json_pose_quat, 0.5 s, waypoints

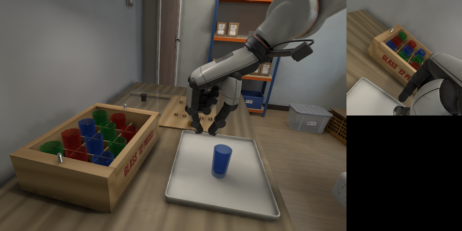R 521 -155 144, 2 -1 -100, 99 -17 3, 0, tips 21 50 176, 23 83 178, 9 62 105, -14 57 94, -31 56 85. Base. Camera 626 284 376, -5 -91 -42, -100 3 6
{"arm": {"position": [0.521, -0.155, 0.144], "rotation": [0.013, 0.764, 0.645, 0.005], "gripper": 0.000, "thumb": [0.021, 0.050, 0.176], "index": [0.023, 0.083, 0.178], "middle": [0.009, 0.062, 0.105], "ring": [-0.014, 0.057, 0.094], "little": [-0.031, 0.056, 0.085]}, "base": [0.000, 0.000, 0.000]}

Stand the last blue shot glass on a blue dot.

{"arm": {"position": [0.493, -0.154, 0.120], "rotation": [0.000, 0.744, 0.669, 0.005], "gripper": 0.001, "thumb": [0.022, 0.051, 0.176], "index": [0.023, 0.082, 0.178], "middle": [0.009, 0.061, 0.104], "little": [-0.030, 0.056, 0.084]}}
